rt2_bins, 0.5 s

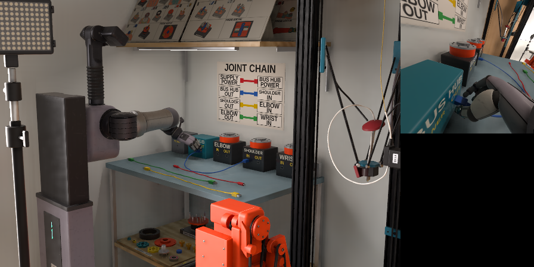R 632 31 909, 64 -5 -76, -5 -100 2, 11, tips 12 23 105, 13 57 105, 6 36 59, -8 34 54. Base. Camera -1001 -1725 1401, 67 72 -17, 73 -68 0

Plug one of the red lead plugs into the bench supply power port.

0 107 129 145 128 128 128 219 128 128 128 128 128 128 128 128 129 128 128 128 128 128 128
